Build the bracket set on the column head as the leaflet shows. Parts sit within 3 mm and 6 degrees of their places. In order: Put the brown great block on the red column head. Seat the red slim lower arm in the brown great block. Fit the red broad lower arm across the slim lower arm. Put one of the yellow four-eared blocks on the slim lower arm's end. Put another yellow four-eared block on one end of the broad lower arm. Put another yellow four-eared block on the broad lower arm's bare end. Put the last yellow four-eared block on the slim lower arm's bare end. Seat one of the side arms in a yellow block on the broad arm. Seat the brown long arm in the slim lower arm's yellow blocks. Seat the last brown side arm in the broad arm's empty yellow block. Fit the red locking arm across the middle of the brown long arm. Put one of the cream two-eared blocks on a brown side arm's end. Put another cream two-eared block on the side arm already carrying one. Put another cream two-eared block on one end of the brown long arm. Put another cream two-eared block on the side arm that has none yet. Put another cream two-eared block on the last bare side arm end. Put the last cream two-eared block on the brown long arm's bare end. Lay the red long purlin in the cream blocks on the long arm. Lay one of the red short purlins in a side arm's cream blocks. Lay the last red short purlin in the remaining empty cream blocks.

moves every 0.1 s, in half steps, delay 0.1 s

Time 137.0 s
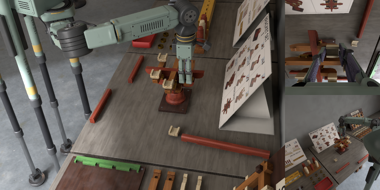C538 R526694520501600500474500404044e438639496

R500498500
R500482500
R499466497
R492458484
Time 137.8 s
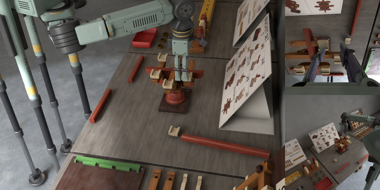C538 R520686508501600500471500404044e431636495

R461544423499506502500
R466562431499506502500
R472574443
R481586462500502500500
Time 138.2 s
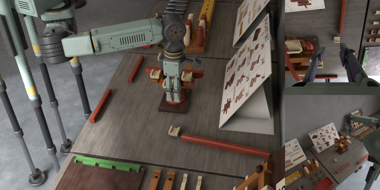C538 R513696495500600500467500406044e424640492

R488594477
R495594491500502500500
R499584497
R500564500
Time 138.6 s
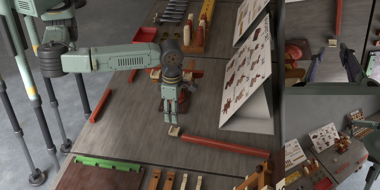C538 R511716490500600501466501406044e421649489

R500540500
R500520500
hold
hold
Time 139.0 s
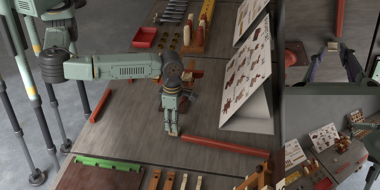C538 R511723490500600500466500406044e421654488

R500512500
R499526502
R499538502500498500500
R500538500
R500530500
